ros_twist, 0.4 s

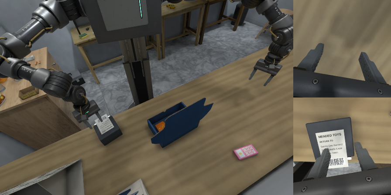R 468 -250 148, 12 8 -99, 53 -85 0, 50. L 330 721 100, 10 -14 -98, -81 -58 0, 72. Base. Camera 883 37 762, -65 0 -76, 13 99 -11

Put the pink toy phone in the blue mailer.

right_twist: {linear: {x: 0.000, y: 0.000, z: 0.000}, angular: {x: 0.00, y: 0.00, z: 0.00}}
right_gripper: {position: 0.050}
left_twist: {linear: {x: 0.000, y: 0.000, z: 0.000}, angular: {x: 0.00, y: 0.00, z: 0.00}}
left_gripper: {position: 0.072}
cmd_vel: {linear: {x: 0.000, y: 0.000}, angular: {z: -0.585}}
